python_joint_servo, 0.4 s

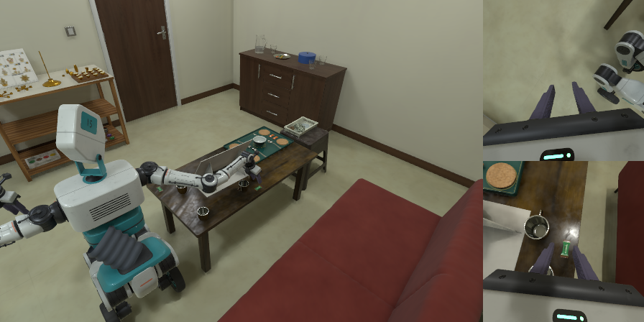R joints 104 139 -88 60 72 -71 8, -125 -862 79, 2 -40 -91, -100 -5 0, 48. L joints 107 90 -82 129 108 -95 -3, 335 329 218, 18 -19 -97, -71 -71 0, 45. Torso joints 28. Base. Camera -1081 147 1245, 60 -54 -59, -66 -75 2
right.servo_j([1.819, 2.428, -1.539, 1.049, 1.254, -1.231, 0.137])
right.gripper.move(0.048)
left.servo_j([1.874, 1.573, -1.423, 2.259, 1.882, -1.650, -0.045])
left.gripper.move(0.045)
torso.move(0.028)
base.move(0.000, 0.000, 0.000)

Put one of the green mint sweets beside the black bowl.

right.servo_j([1.947, 2.386, -1.657, 0.883, 1.226, -1.111, 0.069])
